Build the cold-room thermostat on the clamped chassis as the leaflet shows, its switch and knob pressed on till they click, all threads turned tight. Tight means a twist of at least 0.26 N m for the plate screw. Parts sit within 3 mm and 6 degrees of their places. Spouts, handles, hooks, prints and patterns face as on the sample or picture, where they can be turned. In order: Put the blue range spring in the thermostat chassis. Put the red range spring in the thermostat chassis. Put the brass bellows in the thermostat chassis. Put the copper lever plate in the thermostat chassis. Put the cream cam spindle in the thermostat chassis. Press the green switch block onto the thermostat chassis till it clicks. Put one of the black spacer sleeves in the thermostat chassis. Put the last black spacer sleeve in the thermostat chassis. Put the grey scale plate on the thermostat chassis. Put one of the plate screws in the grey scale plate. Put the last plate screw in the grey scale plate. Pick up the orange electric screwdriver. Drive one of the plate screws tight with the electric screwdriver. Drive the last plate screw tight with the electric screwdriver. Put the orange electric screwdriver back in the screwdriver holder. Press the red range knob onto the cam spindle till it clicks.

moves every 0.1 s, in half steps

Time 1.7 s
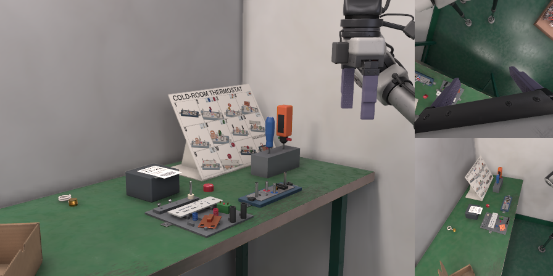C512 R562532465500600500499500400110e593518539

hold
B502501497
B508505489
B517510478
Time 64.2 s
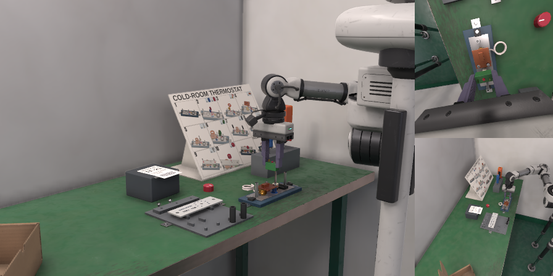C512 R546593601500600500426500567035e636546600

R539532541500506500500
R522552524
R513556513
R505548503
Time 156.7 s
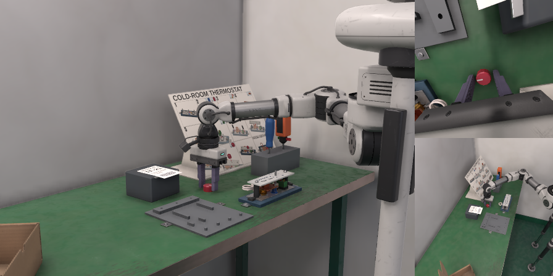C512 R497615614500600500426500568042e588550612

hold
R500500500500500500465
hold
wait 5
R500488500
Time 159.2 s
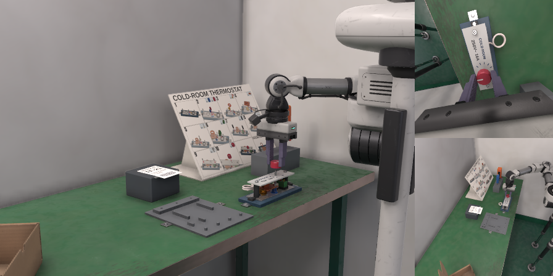C512 R547594603500600500428500569031e638539598

hold
hold
hold
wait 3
R500506500500498500500
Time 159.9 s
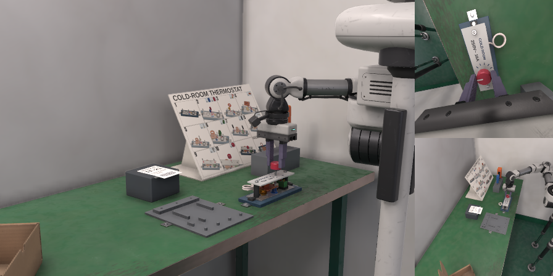C512 R547595603500600500428500570031e638540598

R501512502
R500518500
R500516500
R498514501
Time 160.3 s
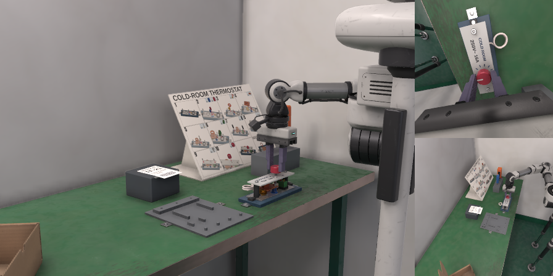C512 R547598603500600500428500569031e638541598

R498512501
R500508500
hold
hold
hold
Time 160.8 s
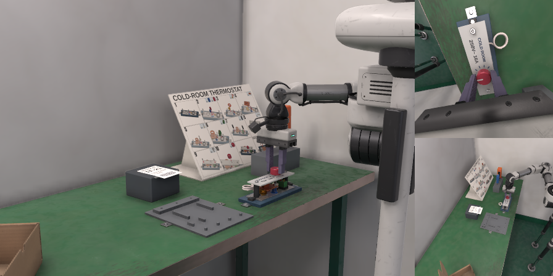C512 R547599603500600500428500569031e638542598

R500510500
R500516500
R500524500
R500530500
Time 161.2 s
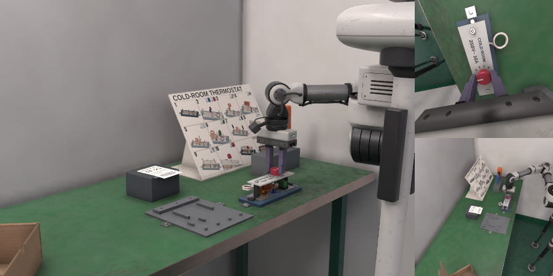C512 R547599603500600501428499569031e638542598

hold
hold
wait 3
R500522500
R500514500
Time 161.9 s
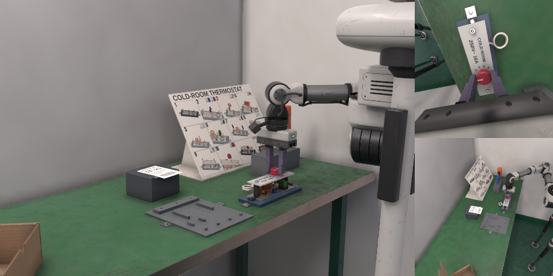C512 R547599603500600501428500569031e638542598

R500508500
R500504500
R500502500
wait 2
R500502500500500500510
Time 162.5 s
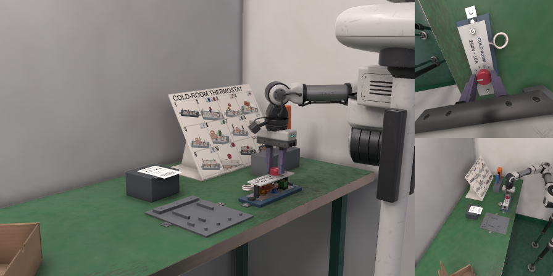C512 R547599603500600500428500569031e638542598

R500502500500500500509
hold
hold
hold
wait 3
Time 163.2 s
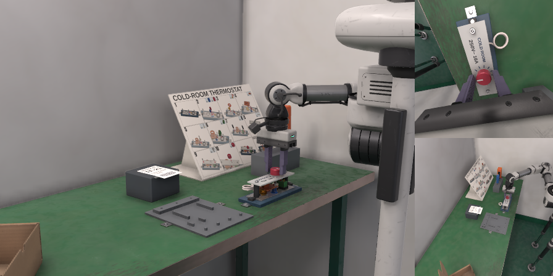C512 R547599603500600500428500569040e638542598

R500490500500500500540
R502476499500500500540
R503456497500500500540
R506442495500500500540
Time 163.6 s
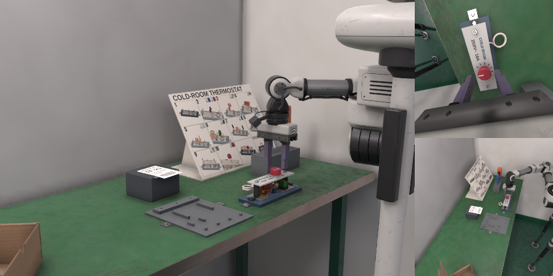C512 R548593603500600500428500569054e638540597

R514432486500500500540
R525430477500500500540
R530434473500500500534
R527444476
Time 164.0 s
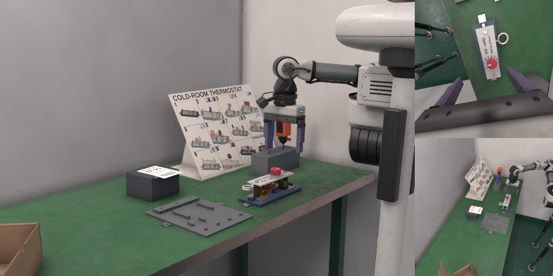C512 R552579598500600500428499569106e642534593

R519460482
R511476488
R506488495
hold
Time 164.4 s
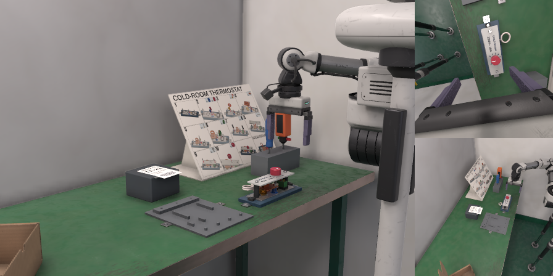C512 R555574596500600500428500569110e644531591

hold
hold
hold
hold
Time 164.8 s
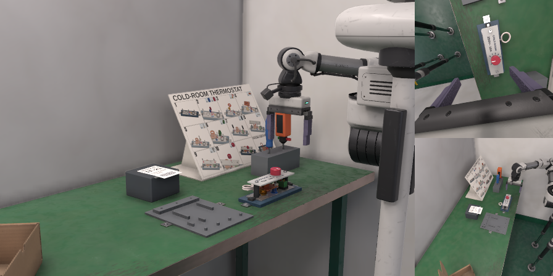C512 R555574596500600500428500569110e644531591

hold
hold
hold
hold
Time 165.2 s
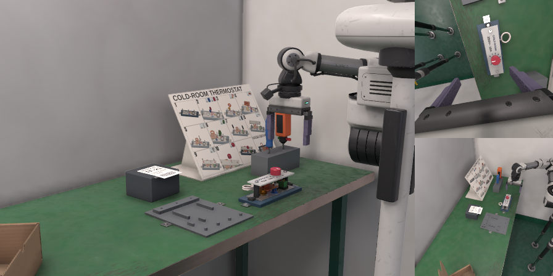C512 R554574596500600500428500569110e644531591

done
